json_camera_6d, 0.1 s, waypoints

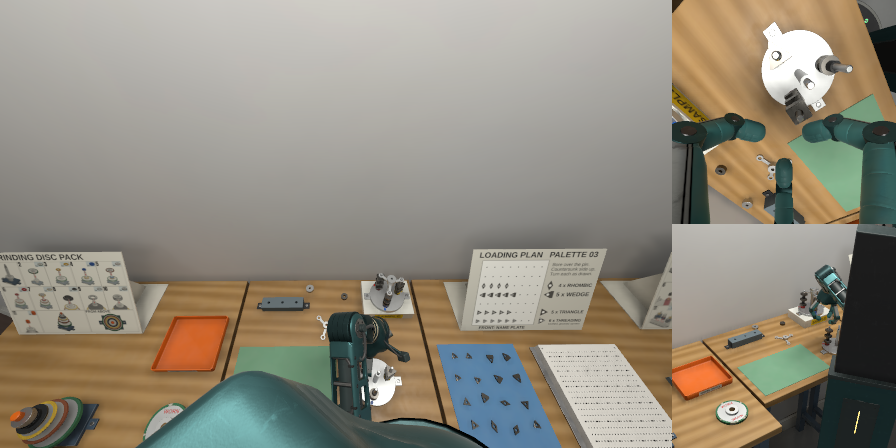R 86 360 707, 0 70 71, -91 30 -29, 42, tips 0 -29 137, 25 14 136, -25 14 136. Base. Head 50 46. Camera 1729, 0 -69 -72
{"arm": {"position": [0.086, 0.360, 0.707], "rotation": [0.422, 0.646, -0.636, -0.907, 0.303, -0.294], "gripper": 0.042, "thumb": [0.000, -0.029, 0.137], "index": [0.025, 0.014, 0.136], "middle": [-0.025, 0.014, 0.136]}, "base": [0.000, 0.000, 0.000], "head": [0.868, 0.803]}

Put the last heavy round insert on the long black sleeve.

{"arm": {"position": [0.074, 0.331, 0.747], "rotation": [0.507, 0.619, -0.600, -0.862, 0.367, -0.350], "gripper": 0.041, "thumb": [0.000, -0.029, 0.136], "index": [0.025, 0.015, 0.136], "middle": [-0.025, 0.015, 0.136]}, "base": [0.000, 0.000, 0.000], "head": [0.853, 0.807]}
